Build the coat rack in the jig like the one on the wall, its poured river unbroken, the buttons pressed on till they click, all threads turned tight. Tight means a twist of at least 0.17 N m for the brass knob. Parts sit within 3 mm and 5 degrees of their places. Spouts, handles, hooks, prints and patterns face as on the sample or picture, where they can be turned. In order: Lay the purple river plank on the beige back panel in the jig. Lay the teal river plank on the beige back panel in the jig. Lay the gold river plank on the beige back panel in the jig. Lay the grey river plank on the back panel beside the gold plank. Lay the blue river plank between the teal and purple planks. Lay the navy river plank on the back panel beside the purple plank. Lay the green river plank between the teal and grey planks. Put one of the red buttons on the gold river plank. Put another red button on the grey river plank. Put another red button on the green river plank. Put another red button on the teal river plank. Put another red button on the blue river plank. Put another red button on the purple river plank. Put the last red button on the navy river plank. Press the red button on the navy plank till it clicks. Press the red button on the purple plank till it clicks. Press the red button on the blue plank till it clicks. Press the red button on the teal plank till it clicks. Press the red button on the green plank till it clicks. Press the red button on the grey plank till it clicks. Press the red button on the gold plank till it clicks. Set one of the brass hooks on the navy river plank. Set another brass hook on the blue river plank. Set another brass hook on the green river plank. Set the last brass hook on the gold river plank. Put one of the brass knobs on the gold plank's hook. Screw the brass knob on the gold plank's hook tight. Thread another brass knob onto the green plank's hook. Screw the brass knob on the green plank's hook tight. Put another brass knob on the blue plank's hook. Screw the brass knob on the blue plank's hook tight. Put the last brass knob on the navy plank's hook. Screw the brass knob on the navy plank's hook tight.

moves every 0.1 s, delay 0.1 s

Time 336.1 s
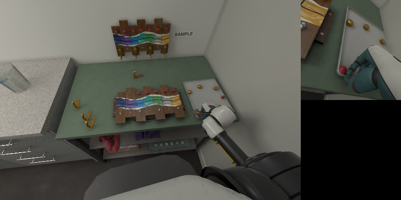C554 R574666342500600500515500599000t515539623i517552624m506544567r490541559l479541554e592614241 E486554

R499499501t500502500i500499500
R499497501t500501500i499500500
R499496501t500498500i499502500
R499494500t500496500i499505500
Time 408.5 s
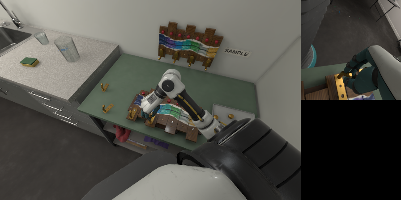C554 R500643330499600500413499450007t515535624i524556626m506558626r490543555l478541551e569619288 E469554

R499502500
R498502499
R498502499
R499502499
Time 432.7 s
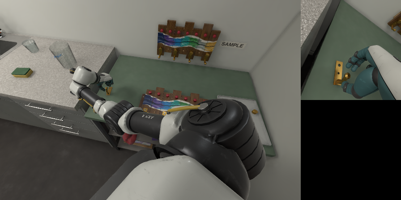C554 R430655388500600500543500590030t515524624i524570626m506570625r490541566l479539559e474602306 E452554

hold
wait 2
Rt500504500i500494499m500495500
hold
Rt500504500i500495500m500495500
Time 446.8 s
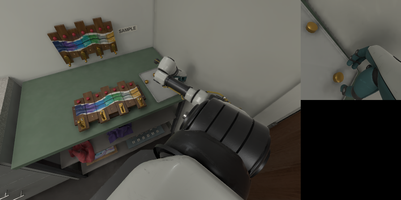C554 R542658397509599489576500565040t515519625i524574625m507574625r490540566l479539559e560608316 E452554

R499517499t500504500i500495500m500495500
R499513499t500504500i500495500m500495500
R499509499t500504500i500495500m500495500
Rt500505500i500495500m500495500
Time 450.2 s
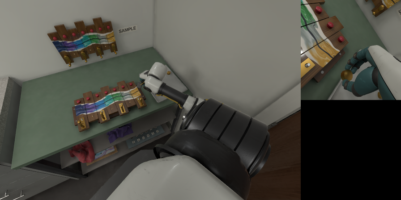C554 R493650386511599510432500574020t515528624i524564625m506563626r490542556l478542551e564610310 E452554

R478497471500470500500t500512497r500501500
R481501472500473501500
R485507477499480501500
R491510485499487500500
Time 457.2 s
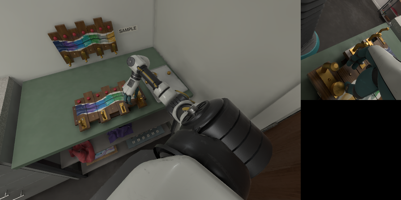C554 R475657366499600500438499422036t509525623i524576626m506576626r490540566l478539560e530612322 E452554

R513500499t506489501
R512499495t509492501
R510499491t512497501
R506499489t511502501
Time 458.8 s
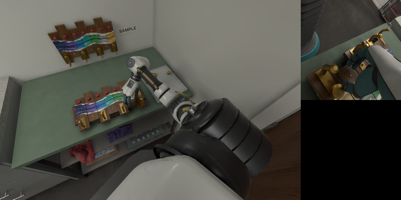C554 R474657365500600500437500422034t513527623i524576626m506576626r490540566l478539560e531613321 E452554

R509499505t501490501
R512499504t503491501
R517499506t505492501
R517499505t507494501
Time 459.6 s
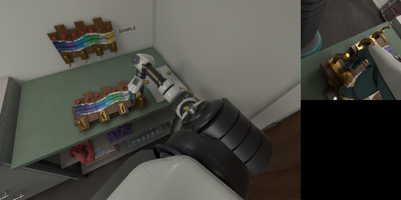C554 R480657369500600500437500422047t516514625i524576626m506576626r490540566l478539560e534610323 E452554

R499498498
R498498497t500501500
R497498495
R497499494
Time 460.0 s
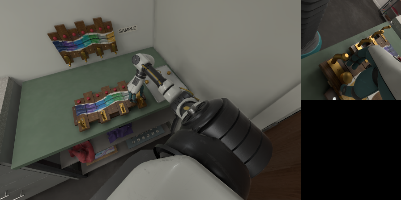C554 R480657369500600500437500422044t515517624i524576626m506576626r490540566l478539560e534611323 E452554

R496499494
R496498493
R496498493t501505500
R498499492
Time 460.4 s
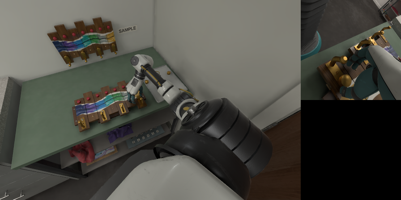C554 R479657367500600500437500422049t514511625i524576626m506576626r490540566l478539560e534612322 E452554

R500499492t501510499
R501499491t502512499
R500499491t503514499
R499498490t503517499
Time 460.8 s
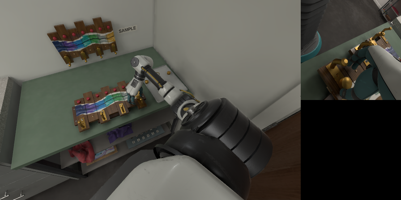C554 R479657365500600500437500422052t513509625i524576626m506576626r490540566l478539560e536612320 E452554

R496498490t502519498
R494498491t501520498
R492498493t499518497
R491498495t495516497
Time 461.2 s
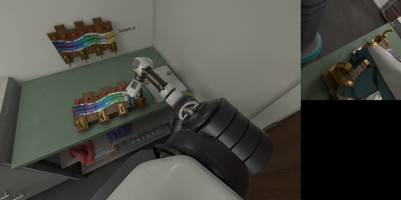C554 R479658362500600500437500422043t522518624i524576626m506576626r490540566l478539560e536613319 E452554

R491498498t492509498
R492499501t492502500
R494499502t495496501
R495499502t496493502
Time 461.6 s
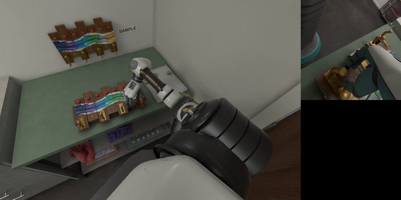C554 R476657362500600500437500422029t516532622i524576626m506576626r490540566l478539560e535614320 E452554

R497499503t497490502
R497499504t498488502
R499499506t498486502
R500499507t499484502
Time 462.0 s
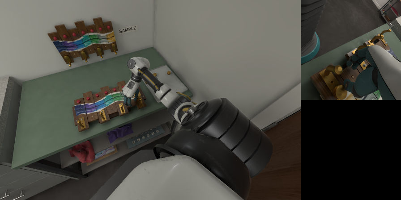C554 R474657364500600500437500422032t513529623i524576626m506576626r490540566l478539560e531614321 E452554

R503500507t500483502
R505500506t502482501
R506500504t504484501
R507499503t506487501
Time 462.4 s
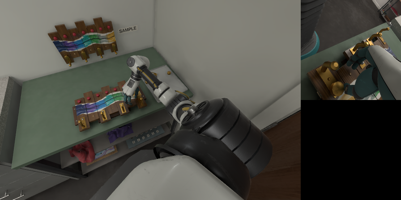C554 R475657366500600500438500422043t509518624i524576626m506576626r490540566l478539560e530613322 E452554

R508499501t508492501
R508499499t508497500
R507499497t507502500
R506498496t505505500
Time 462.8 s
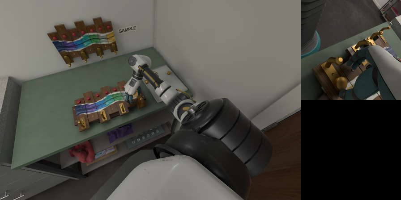C554 R477658367500600500438500422055t514506624i524576626m506576626r490540566l478539560e532612322 E452554

R504498495t504508500
R503498493t503510500
R503498492t503512500
R501498492t502514500
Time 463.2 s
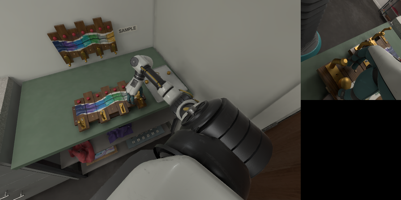C554 R479658365500600500437500422054t517507625i524576626m506576626r490540566l478539560e535612321 E452554

R499498492t501515499
R497498491t500515499
R495498492t498516498
R493498493t496516498
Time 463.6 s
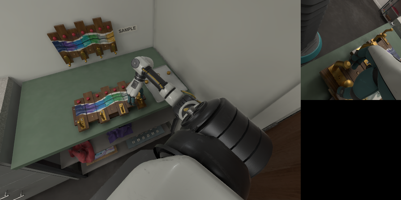C554 R479658363500600500437500422049t520511625i524576626m506576626r490540566l478539560e536613320 E452554

R492498495t494513498
R491498497t492509499
R491498499t491505499
R491498501t491500500
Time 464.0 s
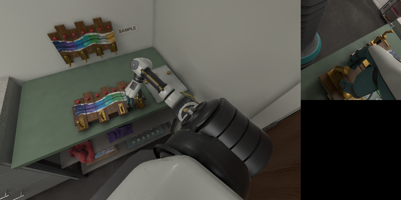C554 R477658362500600500437500422033t520528623i524576626m506576626r490540566l478539560e535614319 E452554

R493498503t492496500
R495498504t494492501
R496499505t496490501
R498499505t497488502
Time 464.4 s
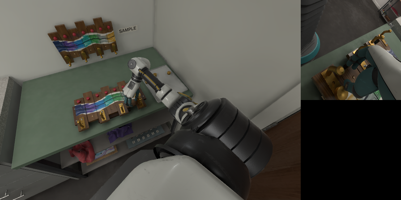C554 R475657362500600500437500422031t513529622i524576626m506576626r490540566l478539560e533614320 E452554

R499499506t499486502
R501499506t501485502
R504500506t503484502
R506500505t505484502
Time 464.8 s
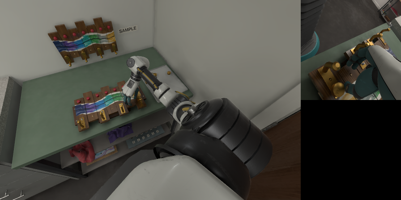C554 R474657365500600500438500422038t509523623i524576626m506576626r490540566l478539560e531613321 E452554

R507499504t507486501
R507499502t509491501
R507499500t509497500
R506498498t506502500
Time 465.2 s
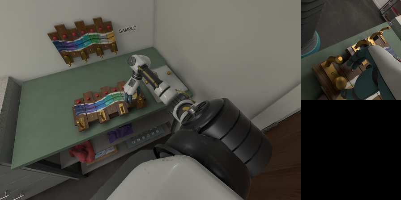C554 R476657367500600500438500422053t514508625i524576626m506576626r490540566l478539560e531612322 E452554

R505498497t504505500
R504498496t502506500
R504498495t501507500
R504498493t500508500
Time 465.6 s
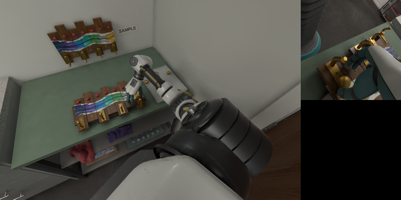C554 R478657366500600500437500422051t518510625i524576626m506576626r490540566l478539560e534612321 E452554

R502498492t500509499
R500498492t500511499
R498499492t500512499
R496498492t499513499
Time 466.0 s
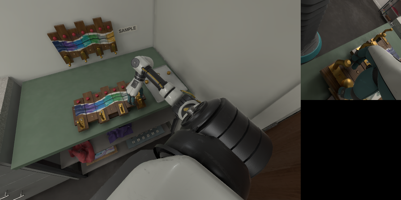C554 R479657364500600500437500422050t517511625i524576626m506576626r490540566l478539560e536613320 E452554

R494498492t499514499
R492498493t498516499
R491498494t497517498
R490498495t495519498
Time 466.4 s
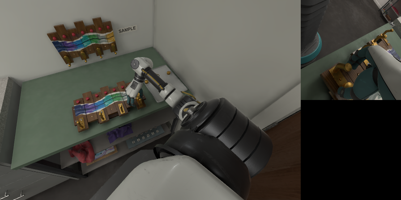C554 R478658362501600500437500422051t519510625i524576626m506576626r490540566l478539560e536613319 E452554

R488498497t494521497
R487498499t493522497
R500498499500500500500t490524496
Rt488526496
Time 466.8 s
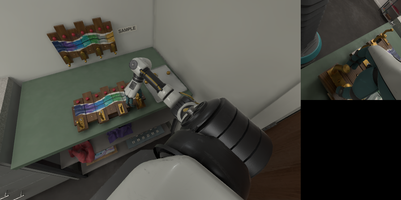C554 R477658362501600500436501423051t523510625i524576626m506576626r490540566l478539560e535614319 E452554

Rt489524496
Rt490514497
Rt497497501
Rt503486503
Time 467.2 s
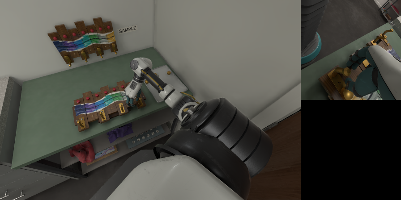C554 R478657362501600500436501423026t511535621i524576626m506576626r490540566l478539560e536614320 E452554

Rt505484503
R500499499t505483503
R498500500500499500500t504481503
R496500501t503481502
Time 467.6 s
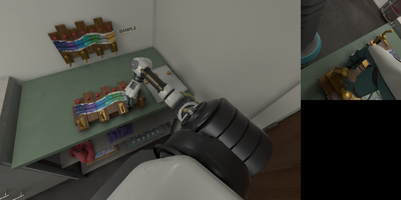C554 R478657362501600500437500422031t514529623i524576626m506576626r490540566l478539560e536614320 E452554

R496500501500499501500t501480501
R496501503t499480501
R497501505t496481501
R497501507t494480501
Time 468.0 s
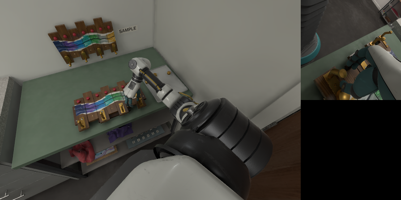C554 R475657362500600500438499422038t522523624i524576626m506576626r490540566l478539560e533614320 E452554

R498501509t491479500
R500500500t488478500
R501501498t486477500
Rt484480499
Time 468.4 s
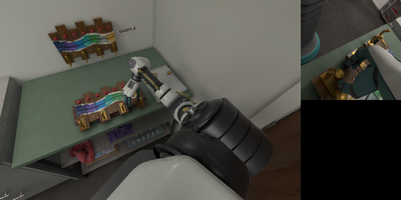C554 R475657363500600499438499422041t523520624i524576626m506576626r490540566l478539560e532614321 E452554

Rt485482499
Rt484482499
Rt484483499
R501501503t483483498
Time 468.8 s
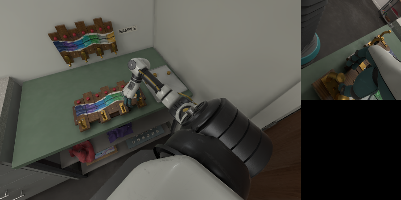C554 R475657362500600499437499422044t519517625i524576626m506576626r490540566l478539560e533614320 E452554

R503500498501500500500
R503495496t483484497
R502488499501499500500
R504485511t490487498
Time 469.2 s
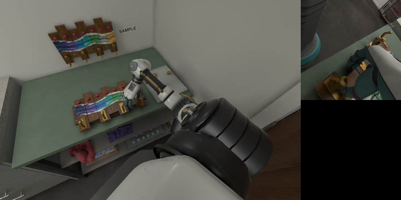C554 R476657359500600500437500422047t510514624i524576626m506576626r490540566l478539560e537614319 E452554

R513489530t494489499
R518498535t502497500
R512505522t510511502
R505509508500500500500t511513502
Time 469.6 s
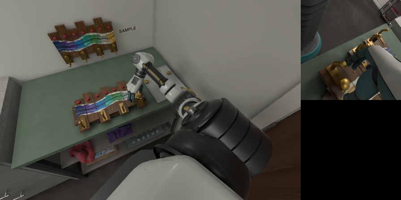C554 R481654369500600500438500422057t503504623i524576626m506576626r490540566l478539560e536610324 E452554

R501508501498500502500t508511501
R500504500498500503500
hold
R501499499500500500500
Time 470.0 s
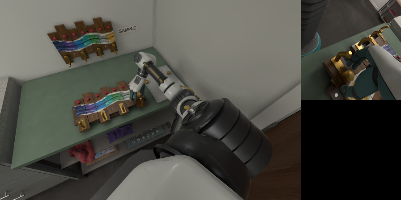C554 R482658371497600498438496422044t515517625i524576626m506576626r490540566l478539560e535609325 E452554

hold
hold
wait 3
R501499499
hold
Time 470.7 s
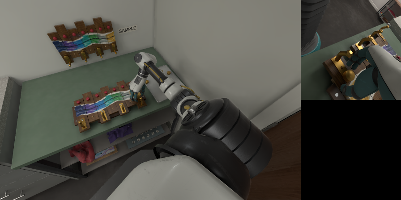C554 R482658371497600498438497422043t515517625i524576626m506576626r490540566l478539560e535609325 E452554

hold
hold
R497497498499500500500t500511500i500488500m500489500
R495497499t500512500i500487500m500488500
R496497499t500512500i500487500m500487500
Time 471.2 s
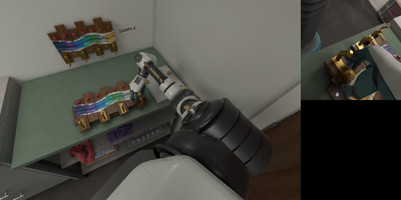C554 R482658371497600497438496422032t515523625i524570626m506570626r490540566l478539560e533609325 E452554

Rt500505499m500494499
Rt500502499i500497499m500499499
Rt502518494i498491496m500493496r500500498l501501498
Rt503533487i497484493m499486493r500500497
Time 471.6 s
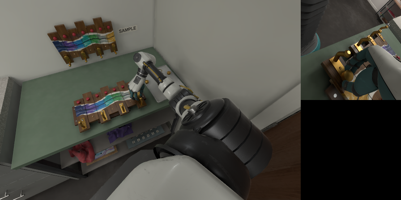C554 R481657371497600497438496422022t515527625i524563626m506564625r490540566l478539560e533609325 E452554

Rt505541481i496479492m499481491r500500497l501500497
Rt505542479i496478491m499481491r500500497l501500497
R499497498500504500500t506542479i496477491m499480491r500500497
R499497498500512500500t506540480i497478491m499481491r500500497l500500498
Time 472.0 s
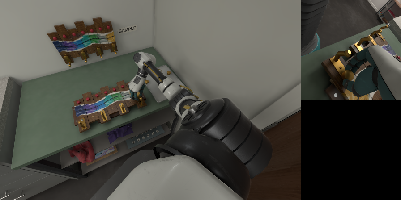C554 R481658371498600496436496423018t514529624i522562626m506563625r490540562l479539556e534609325 E452554

R499497499500518500500t506538482i498479492m499483492r500500497l500500498
R499497499500520500500t505534485i499481493m499484493l500500498
R499498499501520500500t505531488i499484494m499486494r500501497l500501498
R499498499501521500500t506528489i498486495m500487494l500501498
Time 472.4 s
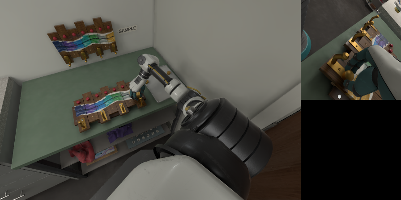C554 R481658371497600497420496440018t512529624i524561625m505563625r490540559l479540554e541609323 E452554

R499497499500521501500t507525491i497488496m500488495r500501498l500501498
R499498499500521501500t508523492i497490496m500488495r500501498
R499498500500520500500t509522493m500488495l500501499
R499497500501520500500t510521493m499489495r499501499
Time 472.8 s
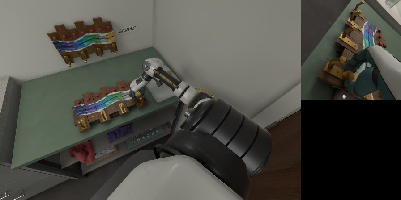C554 R481658371496600498405496469018t511529624i525560625m507564625r490542556l478541551e554608320 E452554

R499497500501520500500t510523493m499488495r499502499
R499498500500520500500t511525491i497489496m499487494
R499497500500516500500t511527490i497488495m500486494r500501500
R499497499500509500500t512528490i497487495
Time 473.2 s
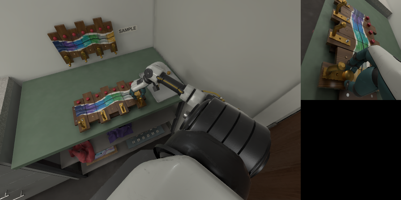C554 R481658371496600499400496493018t511529624i525561625m506564625r490543556l478542551e559607317 E452554

Rt512529489m499485494
Rt513529489i496487495m498485493
hold
R500497500501502500500
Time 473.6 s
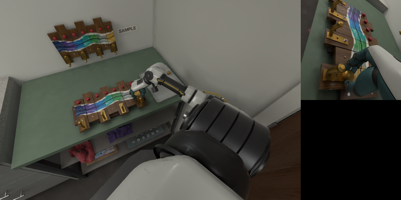C554 R481658371496600499400496497018t511529624i524560625m506564625r490543556l478542551e561607316 E452554

R500497500501509500500
R500497501500515500500t513530488i497485495
R500497501500512500500t514530488
Ri497485494
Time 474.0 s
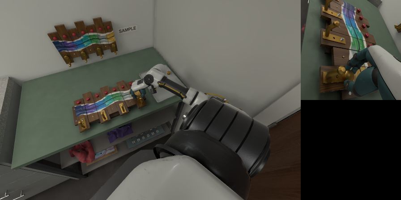C554 R481658371496600500401496510018t511529624i524561625m505564625r490543556l478542551e563607315 E452554

hold
Rt514528489m500486494
hold
R499499499500500500500
hold
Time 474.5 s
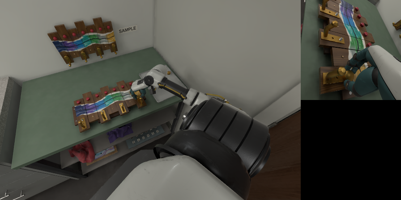C554 R481658371495600500401496511017t516529624i524560625m505564625r490543556l478542551e564607314 E452554

Rt506526490i497487495
Rt496519493m501485493
Rt491511496m501487495
Ri499490496
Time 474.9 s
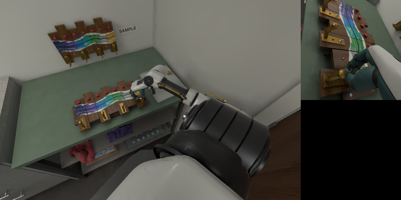C554 R481658370495600500401495511000t528548618i522556624m505560624r490543556l478542551e564608314 E452554

Rt491508497i499489496
R503498502501498498500t492506498i499491497m500489495
R503498503501492496500t490494502i500501500m500498498r500499502l501499502
R503498503500487495500t490475505i501515501m500511500r500498507l501498505
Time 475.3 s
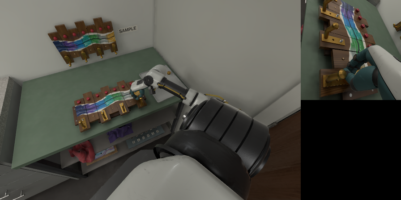C554 R481658371496600500400496509000t528549618i522556624m506560625r490543556l478542551e563608314 E452554

R503497503500486496500t489467506i501518501m500517501r500498506
R504494503501489498500t487464506i501518501m500517501l500499503
R504491503t486467504m500509500r500500502l500500502
R501484503t492488500m500502500r500500502
